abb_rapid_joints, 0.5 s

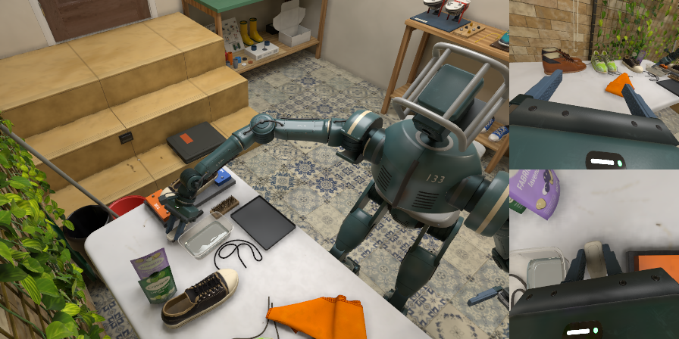R joints 89 58 -110 52 -66 40 -20, 633 -528 768, 57 6 -82, 10 -100 0, 32. L joints -26 18 58 142 101 -64 136, 326 337 939, 88 -47 -7, -48 -87 -10, 110. Torso joints 252. Base. Camera 931 163 1759, -51 -50 -70, -69 72 -1
T_ROB_R: MoveAbsJ [89.3,58.2,-109.7,52.4,-65.9,39.9,-19.7], vmax, fine, tool0;
T_ROB_R: g_MoveTo 31.8;
T_ROB_L: MoveAbsJ [-26.4,17.9,58.3,141.8,101.4,-63.7,135.9], vmax, fine, tool0;
T_ROB_L: g_MoveTo 110.0;
Set_torso [252.0];
Set_base [0.0,0.0,0.0];

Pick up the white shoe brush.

T_ROB_R: MoveAbsJ [99.9,59.5,-113.0,58.1,-72.0,48.3,-10.9], vmax, fine, tool0;
T_ROB_R: g_MoveTo 0.0;
T_ROB_L: MoveAbsJ [-26.4,17.8,58.3,141.7,101.4,-63.8,135.7], vmax, fine, tool0;
Set_base [0.1,0.0,0.0];
